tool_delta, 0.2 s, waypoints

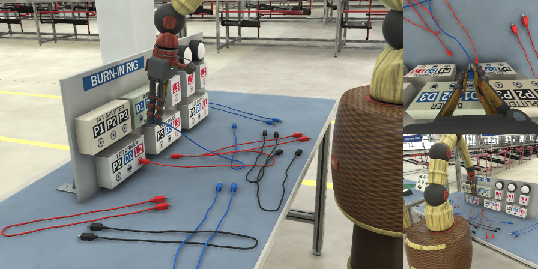R -142 388 1214, -20 98 8, -38 0 -92, 14. Camera 558, -1 35 94, 100 4 0

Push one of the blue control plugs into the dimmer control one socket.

R498500501500500500486
